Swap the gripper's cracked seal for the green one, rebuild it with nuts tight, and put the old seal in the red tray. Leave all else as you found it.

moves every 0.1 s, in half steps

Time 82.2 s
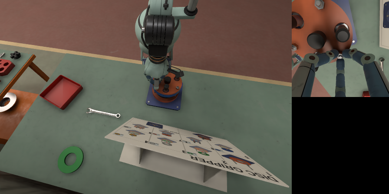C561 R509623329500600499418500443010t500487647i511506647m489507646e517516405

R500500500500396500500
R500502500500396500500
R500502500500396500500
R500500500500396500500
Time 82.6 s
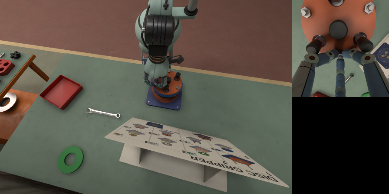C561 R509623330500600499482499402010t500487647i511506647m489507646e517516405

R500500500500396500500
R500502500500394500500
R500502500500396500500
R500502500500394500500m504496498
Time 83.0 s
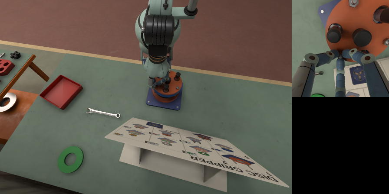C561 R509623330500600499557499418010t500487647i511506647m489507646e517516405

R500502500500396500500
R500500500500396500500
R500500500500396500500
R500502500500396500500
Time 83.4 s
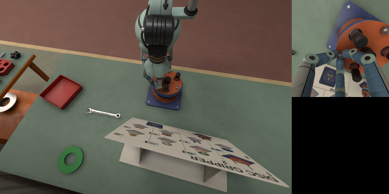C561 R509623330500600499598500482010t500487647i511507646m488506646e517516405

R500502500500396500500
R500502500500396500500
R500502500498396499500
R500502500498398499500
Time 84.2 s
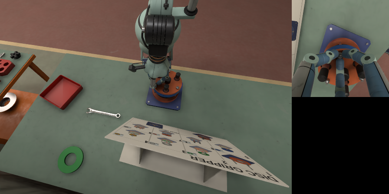C561 R509623330500600499532501595010t500487647i511507646m488506646e517516405

R500502500500496500500t500497500i503502500m497501500
Rt500497500i503502500m497502500
R500500500t500497500
Rm499501500
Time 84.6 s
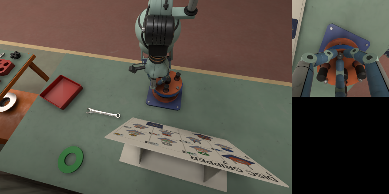C561 R509623330500600499530501595017t500483646i514509646m485508646e517516405

hold
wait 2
R500498500500544500500
R500496500500588500500
R500498500500602500500
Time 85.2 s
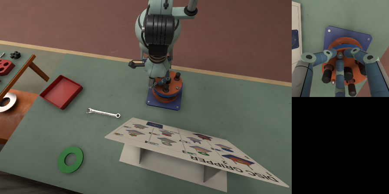C561 R509623330500600499558501581018t500483647i514509646m485508646e517516405

R500500500500604500500i501500500m500501500
R500500500500604500500
R501500498500604500500
R501502498500604500500m497500501
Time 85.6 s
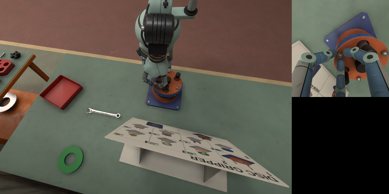C561 R509623330500600499599500517017t500483647i515506646m486508646e517516405

R502502501500604500500
R502500501500606500500i501503501
R502500501500604500500
R500500500500604500500
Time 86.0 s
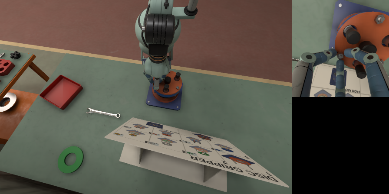C561 R509623330500600499581499442019t500483647i515509647m485509647e517516405

R500500500501604498500
R500500500501604498500i500499500
R500500500500604500500
R500500500500604500500
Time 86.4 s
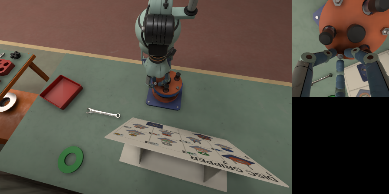C561 R509623330500600499517499401019t500483647i515509647m485509647e517516405

R500500500500606500500
R499500497500604500500i501504501
R501502498500604500500
R500500500500604500500
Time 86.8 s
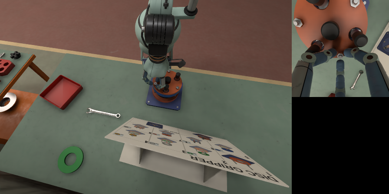C561 R509623329500600499451499413019t500483647i515508647m485509647e517516405

R500500500500604500500
R500500500500606500500
R500500500500604500500
R500500500500602500500
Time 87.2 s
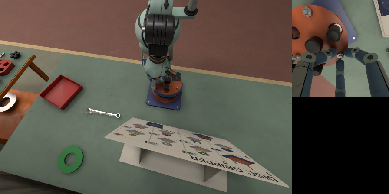C561 R509623330500600499401500483019t500483647i515509647m485509647e517516405

R500500500500604500500
R500500500500604500500
R500500500500604500500
R500500500500604500500
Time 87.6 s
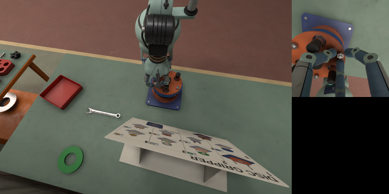C561 R509623330500600499418500558019t500483647i515509647m485509647e517516405

R500500500500604500500
R502500501500606500500
R504502501500598500500
R502502501500562500500
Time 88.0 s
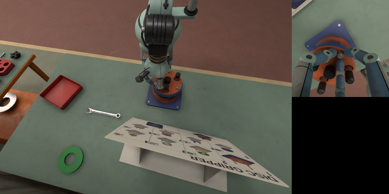C561 R509623329500600499481501598019t500483647i515509647m485509646e517516405

R500504500t500505500i495497500m504498500
hold
Rt500505500i495497500
Rt500501500i499499500m504497500
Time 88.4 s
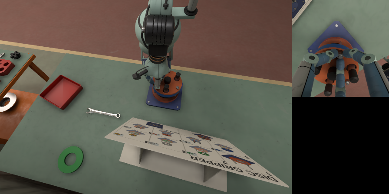C561 R509623330500600499491501600012t500486647i512507647m488507647e517516405

R500502500t500502499i497498499m501499499
Rt500506497i493496496m505497497
R500502500500492500500i492495496m506497496
R500502500500456500500
R500500500500418500500
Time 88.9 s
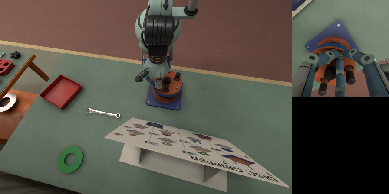C561 R509623330500600499468501595009t500487647i510507647m489506646e517516405

R500500500500400500500i495495497
R500500500500396500500
R500500500498396499500
R500500500498396499500
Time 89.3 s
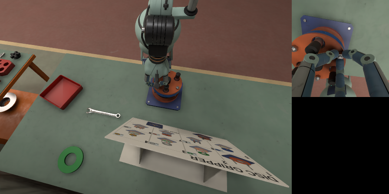C561 R509623329500600499411501545009t500487646i510507647m489506646e517516405

R500500500500396500500
R502500501500398500500
R500500500500396500500
R500500500500396500500
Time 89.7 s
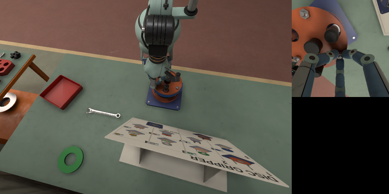C561 R509623329500600499405500469009t500487646i510507647m489506646e517516405

R500500500500396500500
R500500500500396500500
R500500500500396500500i496494497m506499498
R500500500500396500500
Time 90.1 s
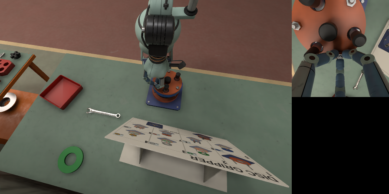C561 R509623329500600499454499411009t500487646i510507647m489506646e517516405

R500500500500394500500
R500502500500396500500
R500502500500396500500
R500500500500396500500
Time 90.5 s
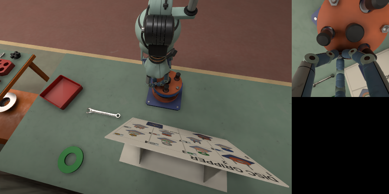C561 R509623329500600499521499402009t500487646i511506647m489506646e517516405

R500500500500396500500
R500502500500396500500
R500502500499396502500
R500500500499396502500
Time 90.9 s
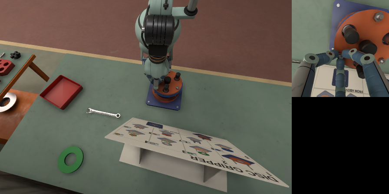C561 R509623330500600499589499454009t500487646i511506647m489506646e517516405

R500500500500396500500
R500502500500396500500
R500502500500396500500
R500500500500394500500
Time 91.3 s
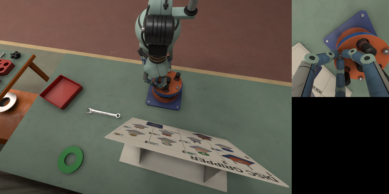C561 R509623330500600499595500530009t500487646i511506647m489506646e517516405

R500502500500396500500
R500502500500396500500i494496497m506498497
R500502500500396500500
R500500500500404500500t500504499i496497498m504498498
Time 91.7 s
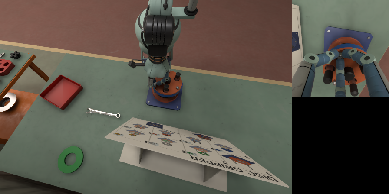C561 R509623330500600499547500588009t500487646i511506646m489506646e517516405

R500500500500440500500t500501499i499499499m501500499
Rt500499500i501500500m499501500
R500502500498496499500t500497500i503501500m497502500
Rt500496500i503501500m497502500
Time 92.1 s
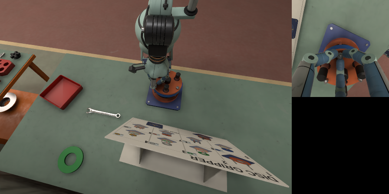C561 R509623330500600499530501596013t500485647i512507646m487507646e517516405

Rt500497500i503501500
Rt500498500m499501500
hold
hold
Ri501501500
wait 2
R500498500502544501500
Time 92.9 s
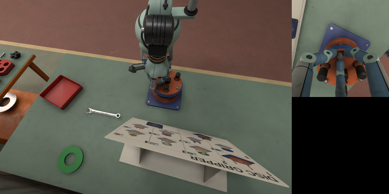C561 R509623329500600499530501595018t500483646i515508646m485509646e517516405

R500496500502588501500
R500498500500604500500
R500498500500604500500
R500500500500604500500
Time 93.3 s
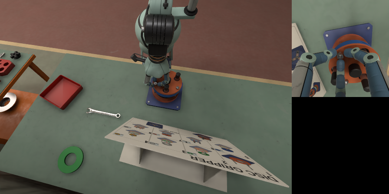C561 R509623330500600499585500553017t500483646i515508646m487510646e517516405

R501500498500604500500m497499501
R501502498500604500500
R502502501502604501500i501503501
R502500501500606500500i502503501
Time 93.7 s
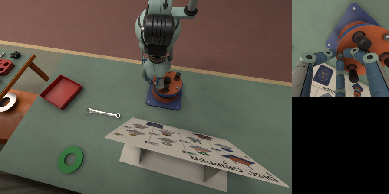C561 R509623330500600499597500477018t500483646i514508646m485509647e517516405

R500500500500604500500
R500500500500604500500
R500500500500604500500i500499500
R500500500500604500500i500499500
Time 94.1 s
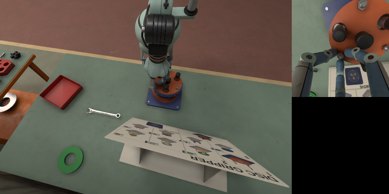C561 R509623330500600499553499415019t500483646i515509647m485509647e517516405

R500500500500604500500
R500500500500604500500
R500500500500604500500
R501500498500604500500i500504501
